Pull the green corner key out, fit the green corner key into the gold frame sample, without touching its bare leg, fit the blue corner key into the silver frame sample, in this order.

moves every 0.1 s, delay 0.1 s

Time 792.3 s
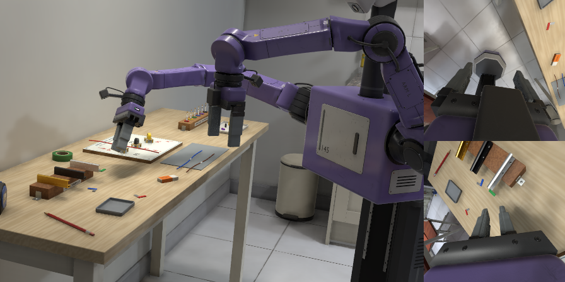C514 R441621673483582446441535573024e520572750 L514591607500600500455500589094e596523595

R486520483499462532500
R490516487500471526500
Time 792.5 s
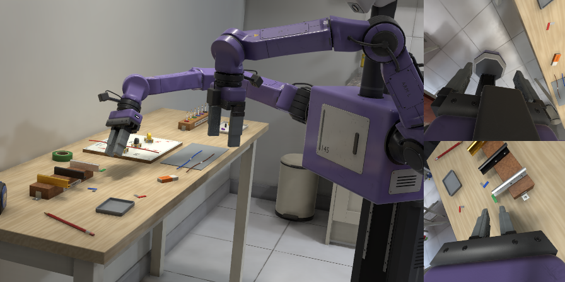C514 R439624670481579442421523556024e518574749 L514591607500600500455500589094e596523595

R494512491500480519500
R497507495500488511500
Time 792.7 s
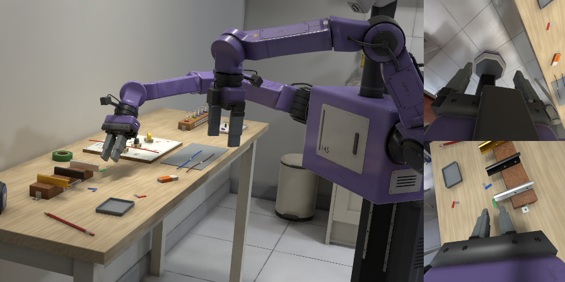C514 R437627668480576438409509541024e517577747 L514591607500600500455500589094e596523595

hold
hold
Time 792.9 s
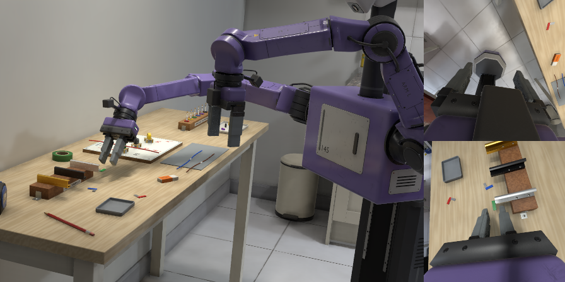C514 R436629666479575437406502533024e517578747 L514591607500600500455500589094e596523595

hold
hold
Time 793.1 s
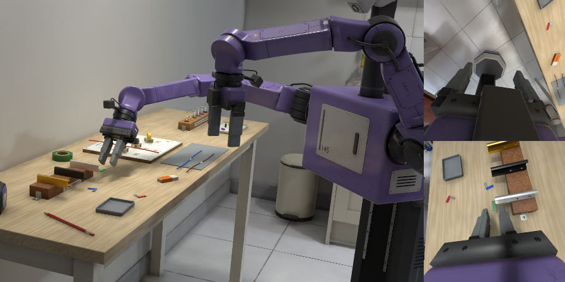C514 R436629666480575437405500531024e517578747 L514591607500600500455500589094e596523595

hold
R499500499
R499501497
R498501495
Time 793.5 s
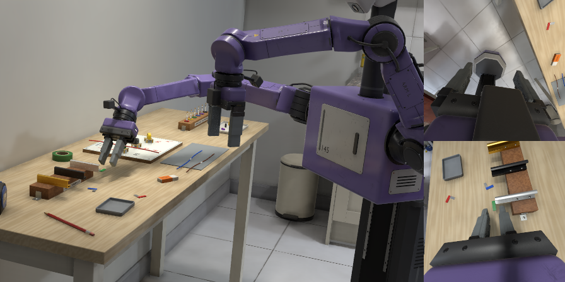C514 R436629666480574436405500531024e517578747 L514591607500600500455500589094e596523595

R498502494
R499504495500501501500
